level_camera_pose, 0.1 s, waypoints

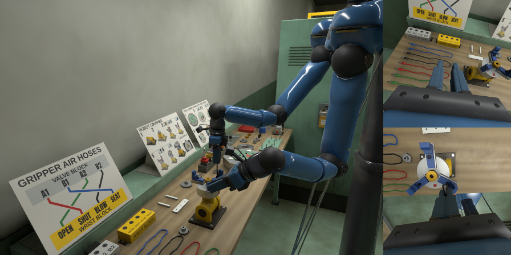R 100 474 1054, -1 100 0, 34 0 94, 4. L 62 443 774, -74 57 35, 43 0 90, 20. Base. Camera 1542, -1 29 96, 100 3 0
R525619514499600500534500594004 L516611443426557535543500590020 B500500500

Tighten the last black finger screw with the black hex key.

R525619514500600499584501554000 L515611444426557536544500590020
